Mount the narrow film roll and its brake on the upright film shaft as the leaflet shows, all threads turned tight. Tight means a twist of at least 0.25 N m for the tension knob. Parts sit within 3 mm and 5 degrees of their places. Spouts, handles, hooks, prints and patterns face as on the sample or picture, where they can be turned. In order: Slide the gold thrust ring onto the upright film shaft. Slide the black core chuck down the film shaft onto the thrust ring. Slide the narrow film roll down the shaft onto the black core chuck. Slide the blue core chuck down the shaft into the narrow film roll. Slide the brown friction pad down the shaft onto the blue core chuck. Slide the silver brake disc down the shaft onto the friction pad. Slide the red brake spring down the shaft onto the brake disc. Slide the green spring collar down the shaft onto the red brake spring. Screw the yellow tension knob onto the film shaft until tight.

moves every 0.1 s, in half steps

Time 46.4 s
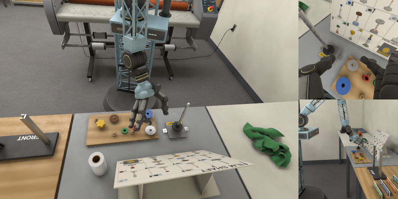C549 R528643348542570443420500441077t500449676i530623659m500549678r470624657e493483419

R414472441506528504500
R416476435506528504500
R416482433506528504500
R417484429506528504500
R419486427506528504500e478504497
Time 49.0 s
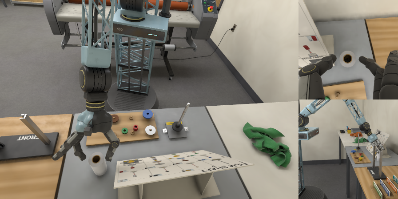C549 R471642300501581441400500500067t500452676i530620661m500542678r470624658e477494410

R500532498t500501500i500503497m500502500r500501499
R498528502i500505496
R500524502
R500518500
R500512500
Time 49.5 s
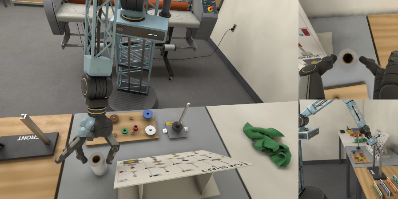C549 R471649300501581441400500500068t500453676i530623659m500544678r470624657e481499406

hold
hold
hold
Rt500503500i500501498m500497500
Rt500507500m500493500
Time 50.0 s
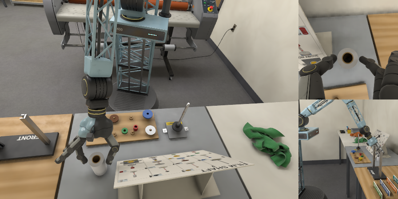C549 R471650300500581441400500500066t500454676i530622659m500543678r470624657e481499406

Rt500510500m500490500
Rt500512500m500489500
Rt500508500m500494500
Rt500503499i500504496m500495499r500498501
Rt500508498i500501499m500484496r500493506
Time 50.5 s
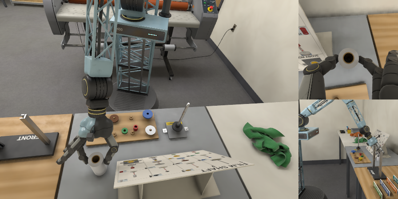C549 R471650300500581441400500500051t500462676i530619662m500536678r470623658e481499406

Rt500515496i500497502m500474492r500493506
R498494500i500495504r500492506
R500486500t500519495i500495504m500473492r500492506
R500476500i500497502r500492506
R500468502i500497502r500492505
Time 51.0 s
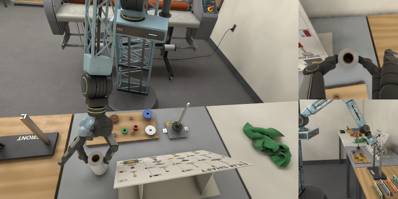C549 R471647300500581441400500500048t500463676i530610669m500534678r470611667e480498407

R502456504r500492505
R508444510i500497502r500492505
R523434521500496500500r500492505
R539428535500492500500r500492504
R552422546500492500500
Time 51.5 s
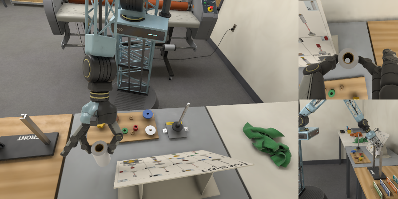C549 R477632305502581441400500496048t500463676i530607671m500534678r470599674e479487416

R556420550500490500500r500495502
R560418552500490500500
R558418552502490500500
R562418552502490500500
R560420552500490500500
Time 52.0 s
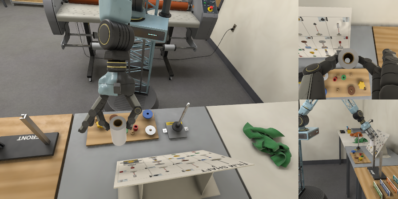C549 R492611318507581441401499488048t500463676i530607671m500534678r470596676e480470434

R564424552500490498500e485454573
R568426552502488498500
R572432551502488500500
R576436551502488500500
R588446551502488498500
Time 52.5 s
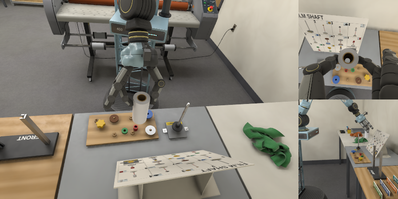C549 R511593332512581442402499479048t500463676i530607671m500534678r470596676e478460452

R590452549500490498500
R594464547500490500500
R602472544500488500500e537484531
R604484540502490500500e541490521
R601492538502490498500e544494512
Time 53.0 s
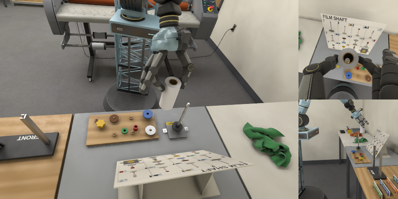C549 R536586343517581444405500470048t500463676i530607671m500534678r470596676e486455462

R599500537500490498500e542498509
R591502533500490500500
R577504527500492500500
R559506520500494500500
R543510517
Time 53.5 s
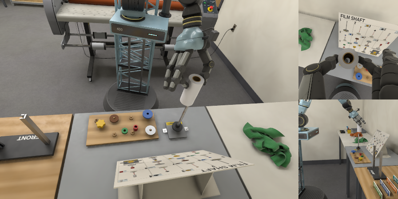C549 R556587351521581445407500464048t500463676i530607671m500534678r470596676e496455463

R530512511500496500500
R518512507
R508510504
hold
hold
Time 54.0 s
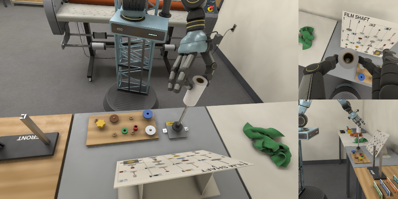C549 R560589352522581446407500462048t500463676i530607671m500534678r470596676e500455462

R500500500
R500500500
hold
hold
hold
hold
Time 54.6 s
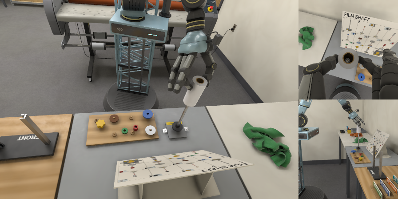C549 R560590352522581446407500462048t500463676i530607671m500534678r470596676e500455462

R498504500
R498512500
R498524500
R500532502
R500534502
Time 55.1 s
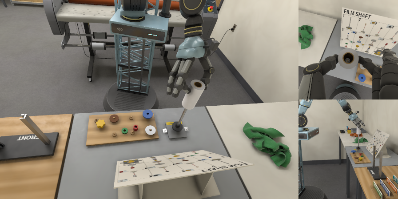C549 R560595352522581446407500462048t500463676i530607671m500534678r470596676e504457460

R500530502
R498530502
R498530500
R500532500
R500534500
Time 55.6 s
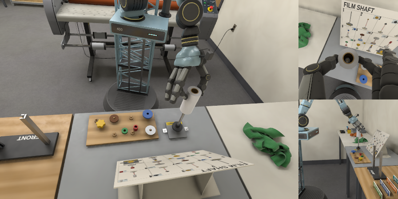C549 R560604352522581446407500462048t500463676i530607671m500534678r470596676e517459460

R500536502
R500536500e566522498
R498546500e570528492
R498566500e585542483
R498578500e593554477
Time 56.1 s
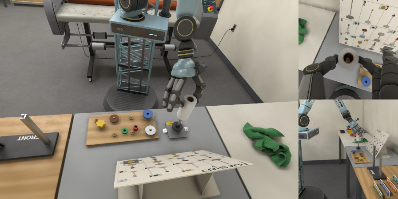C549 R560618352522581446407500462048t500463676i530607671m500534678r470596676e535466457

R500576500498502500500e587556475
R498564500e571550479
R498546502
R500532502
R500518502
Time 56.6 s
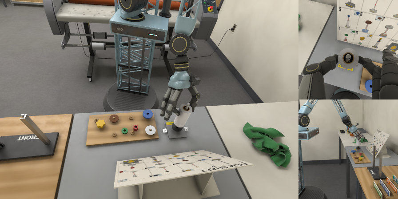C549 R560632352522581445407500463048t500463676i530607671m500534678r470596676e551478452

R498510500
R498502500
hold
hold
hold
R500504500
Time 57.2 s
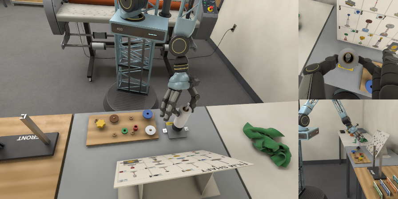C549 R560633352522581445407500463048t500463676i530607671m500534678r470596676e553479452

R502510500
R502516502
R500518502
R498518500
R498518500
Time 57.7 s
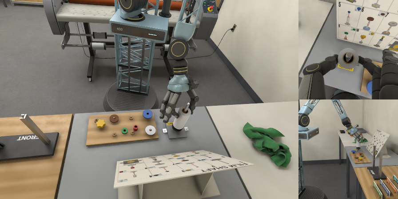C549 R560636352522581445407500463048t500463676i530607671m500534678r470596676e556482450

R500522502
R500522502
R500516500
R500510500
hold
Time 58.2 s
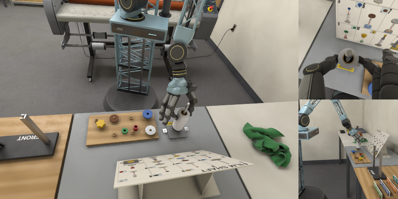C549 R560640352522581445407500463048t500463676i530607671m500534678r470596676e559486449

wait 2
R500508500t500509498m500486496
Rt500499500m500499500
R500506500m500501500
hold
Rt500499500
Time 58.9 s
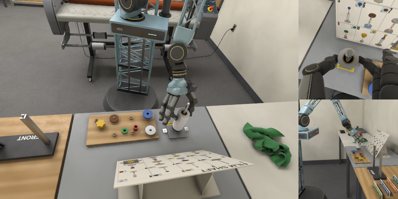C549 R560640352522581445407500463052t500461676i530607671m500536678r470596676e559486449

Rm500501500
Rt500495500i500501499m500505500r500502499
Rt500491500i500509493m500510500r500514492
Rt500488500i500510492m500512500r500520488
Rt500491500i500513491m500508500r500520488
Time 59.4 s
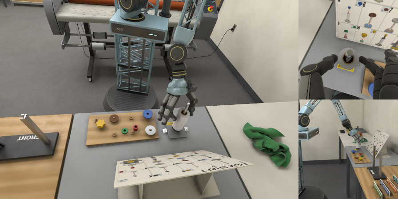C549 R560641352522581445407500463068t500454676i530613666m500544678r470607670e559486449

Rt500495500i500511492r500516489
Ri500508494r500510492
R498496504i500505496
R496488510r500503497
R491476520
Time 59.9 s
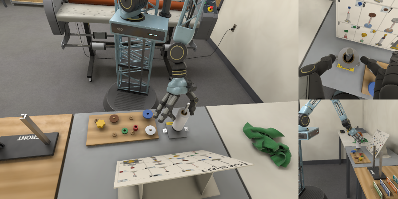C549 R560640353522581445407500463076t500449676i530624657m500548678r470623658e559485449

R483464531
R471470541502504500500
R458490550502510500500
R442514554502514502500r500501500
R424530559502518502500
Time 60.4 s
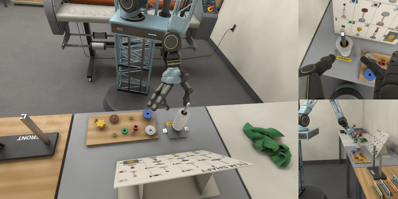C549 R551636364518581445405500468076t500449676i530625657m500548678r470624657e557479457

R408536547504522502500e536530497
R395538526504524502500e527538475
R400536504504520502500e512538456
R414534491502516500500e500534446
R436530488502512500500
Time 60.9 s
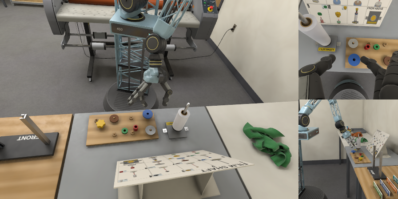C549 R527645369508583445401500486076t500449676i530625657m500548678r470625657e562488449

R460528491502508502500
R478522495500506502500
R492516500
R498508500
hold
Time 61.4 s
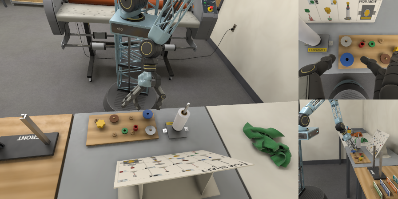C549 R521650368505583445400500490076t500449676i530625657m500548678r470625657e564494444

hold
hold
R500508502t500502500m500498500
R500520502m500497500
R502532500t500508499i500498502m500488499r500497503
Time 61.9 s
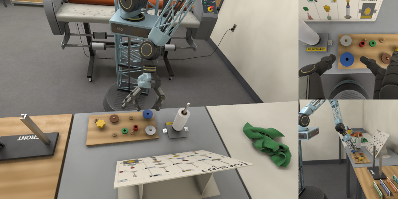C549 R521653368505583445400500490073t500450676i530625657m500546678r470625657e565496443

R502538500t500503500i500500499m500498500r500499500
R500536500t500506500i500499501m500492500r500499501
R500532502t500499501i500502498m500504501r500501499
R500528500i500504496r500504496
R500526500i500503497r500503497
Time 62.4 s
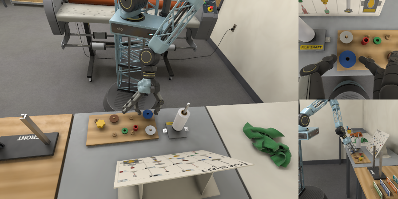C549 R521662368505583445400500490067t500454676i530623659m500543678r470622659e570506438

R500518500i500503497r500503497
R500512502
R500504500r500504496
hold
hold
hold
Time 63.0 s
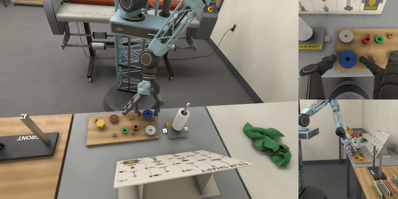C549 R521664368505583445400500490068t500453676i530622659m500544678r470622659e572509437

Rt500504500i500503498m500496500r500503497
Rt500507500m500493500
Rt500510500m500490500
Rt500512500m500489500r500503497
Rt500502499m500498499
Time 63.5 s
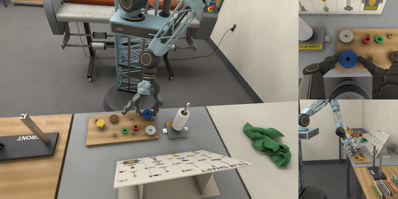C549 R521664368505583445400500490052t500461677i530624657m500536679r470621660e572509437

Rt500504498i500498502m500494498r500502498
Rt500508497i500493506m500487496r500498501
Rt500511498m500483496r500494504
R500494500t500511498i500492506r500493505
R500488500t500512498i500492506m500482496r500495503
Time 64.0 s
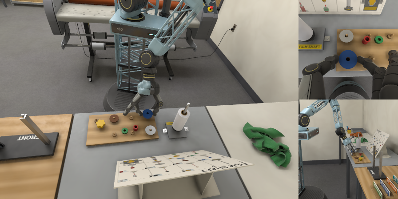C549 R521663368505583445400500490051t500461676i530616664m500535677r470609669e571508437

R500478500i500492506r500498501
R500470500i500492505r500501499
R502460502i500492505r500503498
R510446500500498500500i500492505
R522432499500494500500i500492505e457422542
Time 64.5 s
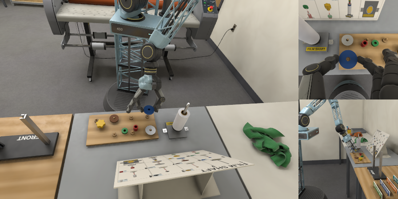C549 R523653368506583445401500489051t500462676i530605671m500535678r470604673e567499442

R538422497502492500500i500492505
R552416496502490500500
R560412494500488500500
R562410496500488500500
R560410494500488500500
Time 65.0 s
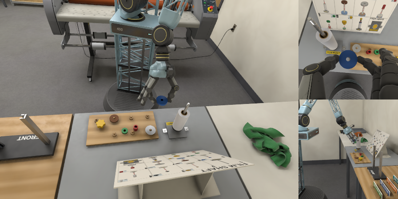C549 R537630367511583446402499480051t500462676i530598676m500535678r470605672e553476458

R560410492500488498500
R560412490500488498500
R552424488502488500500
R540446487502490500500
R528464487500494500500
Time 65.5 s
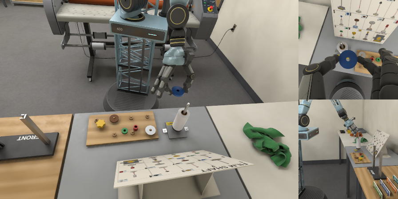C549 R550612364516584447404500471051t500462676i530598676m500535678r470605672e531461468

R526472489500494498500
R526470491500494498500
R518474487
R517484483500496500500
R519488479500494500500
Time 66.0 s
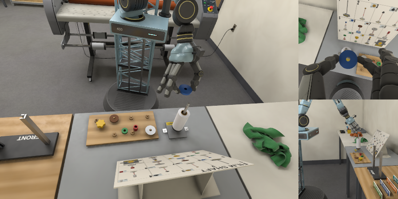C549 R556606361518583448406499467051t500462676i530598676m500535678r470605672e520458466

R517488477
R515494469500496498500
R519504463500494498500
R517516467
R507518478
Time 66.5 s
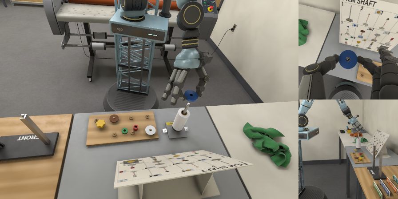C549 R560607353520583449407500463051t500462676i530598676m500535678r470605672e513460456

R504512492500498500500
R502508498
R498506498
hold
hold
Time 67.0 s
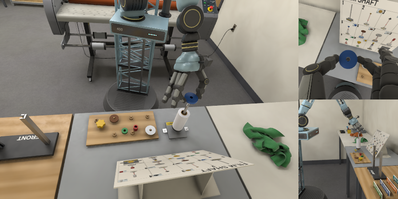C549 R560608352520583449407500463051t500462676i530598676m500535678r470605672e515461454

R500498500
hold
hold
hold
hold
R498506500
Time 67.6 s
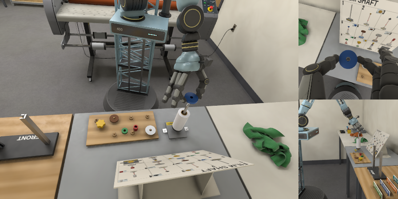C549 R560608352521583449407500463051t500462676i530598676m500535678r470605672e515461454

R500512498
R502518498
R500520498
R498522500
R500522500
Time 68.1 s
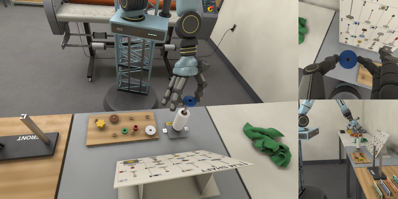C549 R560613352521583449407500462051t500462676i530598676m500535678r470605672e523464454

R500526500
R500530500
R500538500
R500546500
R500542500
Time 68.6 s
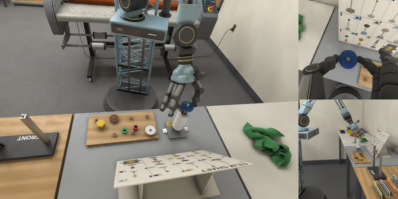C549 R560623352521584449407500462051t500462676i530598676m500535678r470605672e537470453

R500532500
R498520500
R498512500
hold
hold
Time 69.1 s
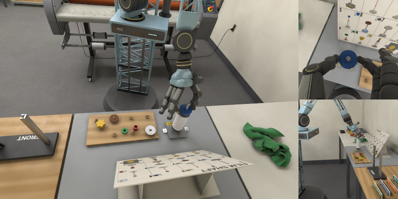C549 R560627352521584449407500463051t500462676i530598676m500535678r470605672e544474452

hold
hold
R500506500t500515497i500502499m500478494
R500512500t500523493i500502498m500465488r500504497e510510494
R500518500t500527492m500460485e516514491
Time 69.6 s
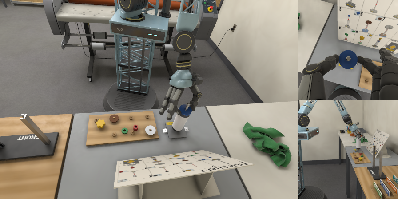C549 R560629351521583449407500463050t500462675i530599675m500535677r470605672e545475451

R500522500t500527491i500500499m500459484r500503498e520516493
R498524502i500496502e524520491
R500526500e524520491
R498520500e518516493
R498516500e514512496
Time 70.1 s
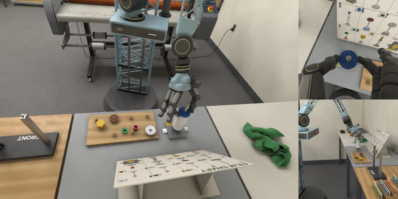C549 R560633351521583449407500463049t500463675i530595676m500535677r470605672e549478450

Re508508496
hold
hold
Rt500515496i500501499m500465490r500504497
Rt500503503i500509495m500486500r500509494
R500510502t500476508i500517491m500517507
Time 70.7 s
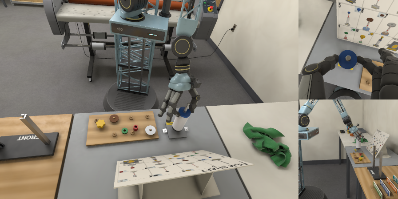C549 R560633351520583448407500463051t500460677i530599674m500534678r470608670e550478450

Rt500453503i500523486m500546504r500516487
R502508500t500450498i500516489m500549501r500510492
Rt500464494i500513490m500540494r500508494
Ri500509493m500520494
Rt500493497r500505496
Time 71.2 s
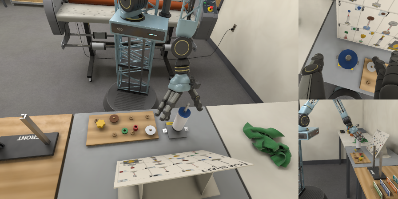C549 R560634352520583449407500463153t500410677i530624658m500588679r470620662e550479449

Rr500506495
R498494504t500501499m500497500
R496486508t500505499m500493500
R489478518t500509499m500490500
R479474529504498498500t500510499m500490499
